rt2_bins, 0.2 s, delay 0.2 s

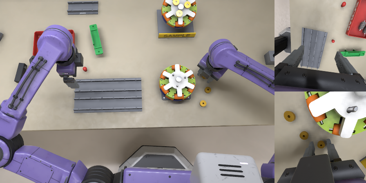R 498 -131 33, 0 0 -100, 62 78 0, 38. L 437 362 177, 0 0 -100, 100 8 0, 94. Base. Camera 142 132 963, 29 1 -96, 5 -100 0

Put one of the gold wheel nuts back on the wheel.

0 128 128 127 128 128 128 151 128 128 128 128 128 128 0 128 128 128
